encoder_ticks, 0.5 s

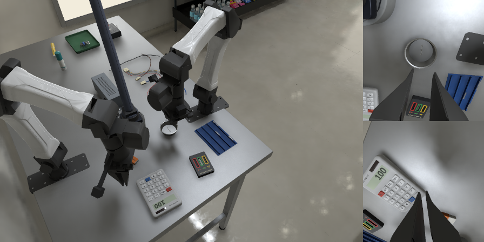R joints 50 -7 117 65 90 -96, 265 -124 98, 6 7 -100, -56 -82 -9, 8. L joints 68 -17 124 73 91 68, 92 121 97, 1 0 -100, 0 100 0, 31. Camera 670 -161 814, -56 32 -76, 49 87 0
2615,1970,3374,2787,3069,957,8,2819,1855,3463,2873,3081,2816,31

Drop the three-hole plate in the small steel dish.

2615,1970,3374,2787,3069,957,8,2795,1849,3371,2978,3081,2788,35
